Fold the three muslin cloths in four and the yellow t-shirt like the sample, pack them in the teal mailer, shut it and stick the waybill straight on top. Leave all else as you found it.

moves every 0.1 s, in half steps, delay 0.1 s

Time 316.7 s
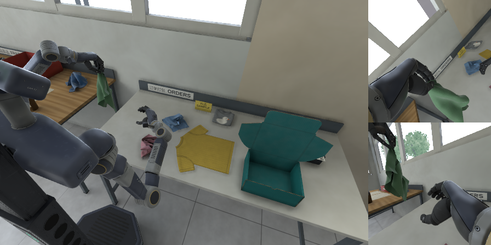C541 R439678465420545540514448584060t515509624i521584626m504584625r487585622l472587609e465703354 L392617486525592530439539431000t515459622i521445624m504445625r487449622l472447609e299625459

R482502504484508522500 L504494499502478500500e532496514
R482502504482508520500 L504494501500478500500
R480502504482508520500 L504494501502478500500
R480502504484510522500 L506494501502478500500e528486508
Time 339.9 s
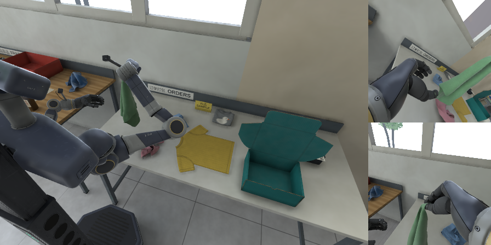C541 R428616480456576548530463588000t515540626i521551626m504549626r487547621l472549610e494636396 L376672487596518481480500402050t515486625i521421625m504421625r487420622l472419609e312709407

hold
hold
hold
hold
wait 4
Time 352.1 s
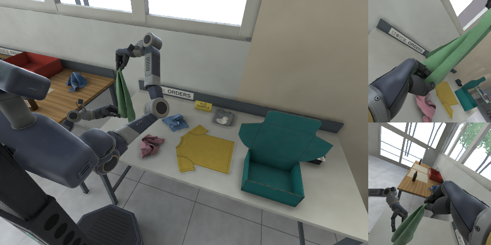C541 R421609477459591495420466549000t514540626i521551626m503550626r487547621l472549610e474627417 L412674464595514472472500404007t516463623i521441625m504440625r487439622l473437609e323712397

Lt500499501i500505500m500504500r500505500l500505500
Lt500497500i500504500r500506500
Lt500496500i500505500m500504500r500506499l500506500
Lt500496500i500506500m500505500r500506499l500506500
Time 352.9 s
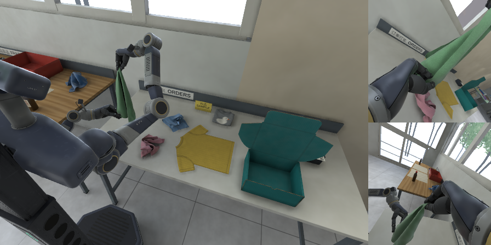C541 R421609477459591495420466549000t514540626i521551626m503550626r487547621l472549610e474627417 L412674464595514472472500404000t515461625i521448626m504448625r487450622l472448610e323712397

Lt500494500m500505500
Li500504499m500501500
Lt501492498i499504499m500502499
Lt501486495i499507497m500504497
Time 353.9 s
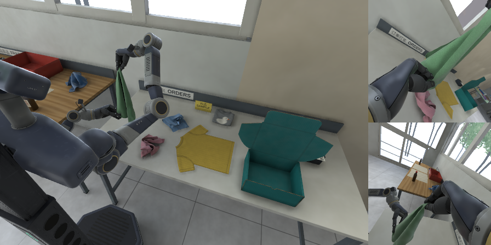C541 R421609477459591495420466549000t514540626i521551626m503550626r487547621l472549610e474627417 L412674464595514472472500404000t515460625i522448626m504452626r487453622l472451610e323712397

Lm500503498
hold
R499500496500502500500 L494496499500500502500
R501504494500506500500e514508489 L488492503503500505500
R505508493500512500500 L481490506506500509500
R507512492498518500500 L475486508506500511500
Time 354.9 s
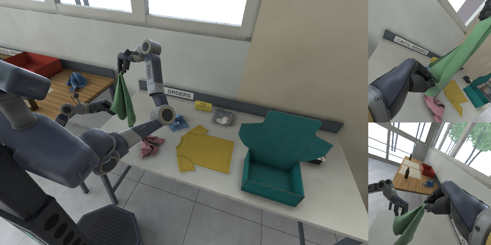C541 R423613476458591503431466564000t514540626i521551626m503550626r487547621l472549610e481632412 L404669468592531474472504404000t515460625i522448626m504452625r487453622l472451610e317710407

R508518490498526498500 L468478513512500518500
R508518488500524500500 L470476513512500518500
R508518488500524500500e525514474 L472476512511500520500
R508518490498526498500e525506472 L474476512511500520500
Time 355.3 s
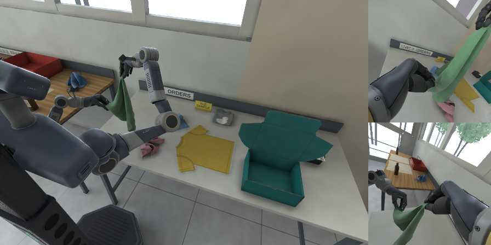C541 R425617474460591509444467576000t514540626i521551626m503550626r487547621l472549610e486637406 L396665472586546477471508405000t515460625i522448626m504452625r487453622l472451610e311705418

R508516490498526498500e523504473 L474476512510498518500
R508516490498524500500 L474476512510498518500
R506518490498524500500 L474474512512498518500
R506518490498524498500 L476474511512496518500
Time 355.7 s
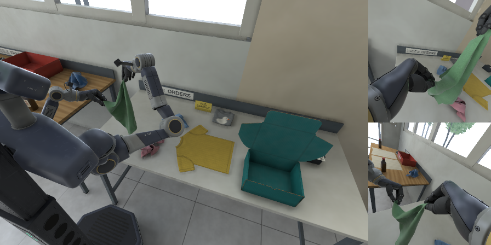C541 R427622473462591515460469586000t514540626i521551626m503550626r487547621l472549610e491638400 L391661475579559483471511405000t515459625i522448626m504452625r487453622l472451610e304698429

R508518490500524498500 L476476511510496518500e472454541
R508518490500526498500 L476474511511498520500e474452540
R508518490498526500500 L476474511511498520500e479452537
R508516490498524500500 L478474513512498518500e483454532
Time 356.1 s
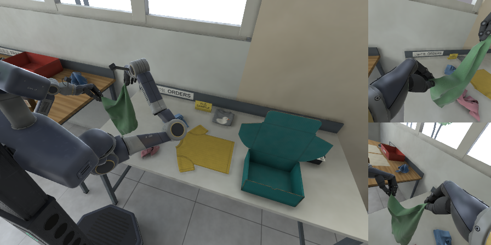C541 R429626471467592522480470593000t514540626i521551626m503550626r487547621l472549610e495639394 L384655479568573491471515406000t515459625i522448626m504452625r487453622l472451610e298685440

R506518489498524498500 L480474513512498518500
R506518490498524498500 L480474511510496518500
R506518490500524498500 L480474511510496518500
R508518490500526498500 L482472512511498520500
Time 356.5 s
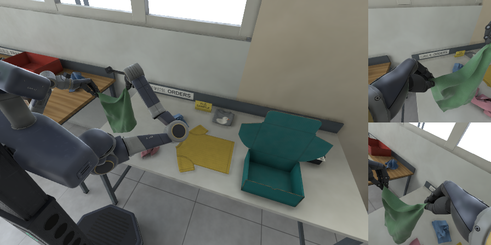C541 R431630470471592526495472596000t514540626i521551626m503550626r487547621l472549610e496638392 L380650482559581498471519406000t515459625i522448626m504452625r487453622l472451610e295678445

R508516490498526500500e506484489 L484472512513498520500
R508518490498524500500 L484472510512498518500
R506518490498524498500 L484474510510498518500
R506518490498526498500 L486472511510496518500
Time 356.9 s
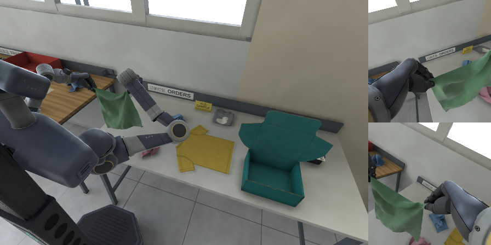C541 R433635468478593530515473595000t514540626i521551626m503550626r487547621l472549610e497635389 L376644485545589507469523408000t515459625i522448626m504452625r487453622l472451610e293665451

R506516490498524498500 L488474511510496518500
R506514490498520498500 L490478508510498516500
R505510493500514500500 L491482506508498510500
R501506496500510500500 L493486504506498507500
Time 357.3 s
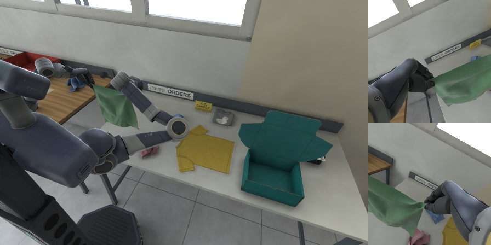C541 R435638467483593532529474592000t515540626i521551626m503550626r487547621l472549610e497632390 L373640488535593513468525409000t515459625i522448626m504452625r487453622l472451610e293657454

R502504498 L496492501503500505500
R500500498500502498500 L500496498
hold
hold
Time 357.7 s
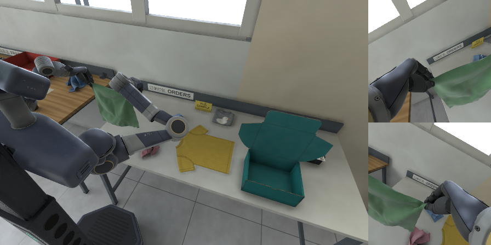C541 R435639467484593532532474591000t515540626i521551626m503550626r487547621l472549610e497632390 L372639488532593515468526409000t515459625i522448626m504452625r487453622l472451610e293655455

hold
hold
hold
hold
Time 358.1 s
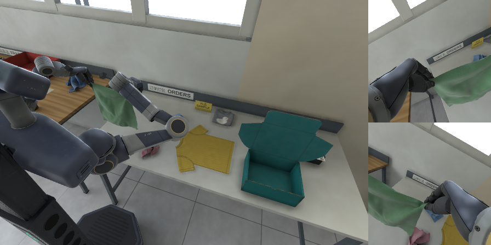C541 R435639467484593532532474591000t515540626i521551626m503550626r487547621l472549610e497631390 L372639488532593515468526409000t515459625i522448626m504452625r487453622l472451610e293655455

hold
hold
hold
hold
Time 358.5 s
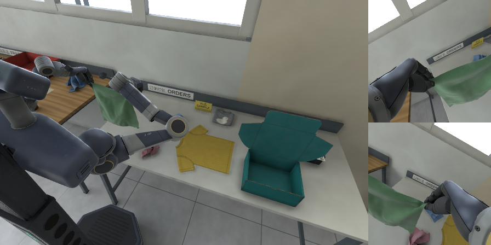C541 R435639467484593532532474591000t515540626i521551626m503550626r487547621l472549610e497632390 L372639488532593515468526409000t515459625i522448626m504452625r487453622l472451610e293655455

hold
hold
hold
hold
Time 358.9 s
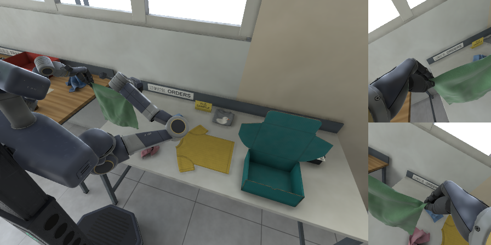C541 R435639467484593532532474591000t515540626i521551626m503550626r487547621l472549610e497632390 L372639488532593515468526409000t515459625i522448626m504452625r487453622l472451610e293655455

hold
hold
hold
hold
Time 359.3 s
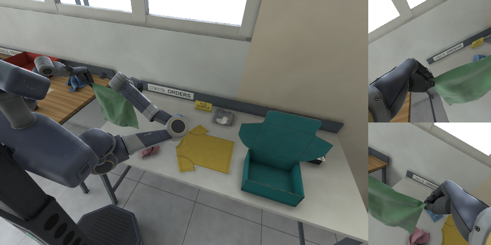C541 R435639467484593532532474591000t515540626i521551626m503550626r487547621l472549610e497632390 L372639488532593515468526409000t515459625i522448626m504452625r487453622l472451610e293655455

hold
R493504497 L491502498
R483508498 L481506498498500500500
R473512498498500500500e491494516 L469510501
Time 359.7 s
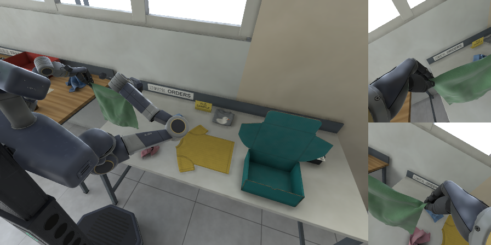C541 R434639467484593532532474591000t515540626i521551626m503550626r487547621l472549610e496632391 L371639488532593515468526409000t515459625i522448626m504452625r487453622l472451610e292655455

R466516501496500501500e487492523 L462514502498500500500
R460520503e484494528 L458518505498500500500
R462522504498500502500e482500529 L459522507496500501500
R468524505497500503500e481502527 L462522506
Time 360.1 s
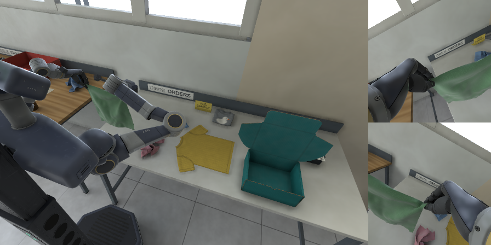C541 R426643468483594531532476592000t515540626i521551626m503550626r487547621l472549610e494630396 L363643489532594513468524408000t515459625i522448626m504452625r487453622l472451610e288660450

R474526504 L468522505498500500500
R482524502498500500500 L478522503496500501500e485518479
R490522502498500500500 L486522503
R500524508498500500500 L493522506
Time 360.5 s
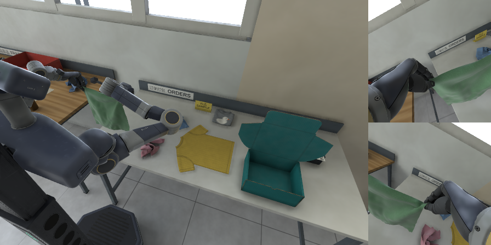C541 R421649469482594528532478592000t515540626i521551626m503550626r487547621l472549610e491631400 L357648491532594511468521408000t515459625i522448626m504452625r487453622l472451610e285665445

R508524517 L501524512
R514526526 L507524523500500502500
R517524533 L511524532
R518524535 L514524536
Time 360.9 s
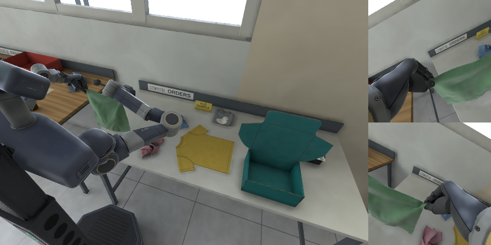C541 R422655474482594528532479592000t515540626i522551626m503550626r487547621l472549610e490635401 L358654495531595510468521408000t515459625i522448626m504452625r487453622l472451610e285669443

R516522535e498512502 L514522536
R516520533e498506502 L512522534
R515518532 L511520532
R515518532 L511518532
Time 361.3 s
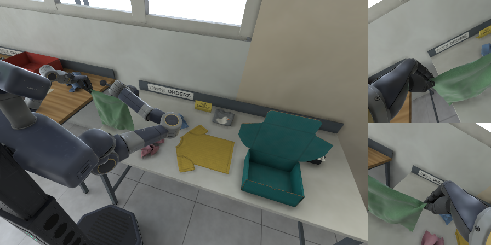C541 R425660482482594527532479592000t515540626i522551626m503550626r487547621l472549610e490637402 L361659503531595510467521408000t515459625i522448626m504452625r487453622l472451610e288671444

R516518533 L512518534
R517518533 L512518534
R517518533 L512518534e510498508
R515518532 L511518532
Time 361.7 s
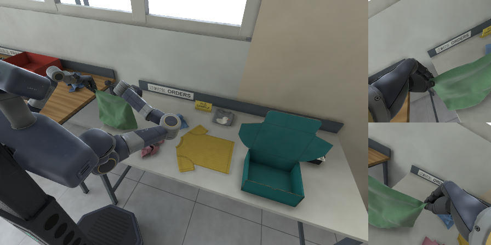C541 R428664491482594527532479592000t515540626i522551626m503550626r487547621l472549610e488641403 L364664512531595510467520408000t515459625i522448626m504452625r487453622l472451610e291672446

R515520530 L511518532
R515522530 L511520530
R515522530 L511522530
R514524528e495508505 L511522530
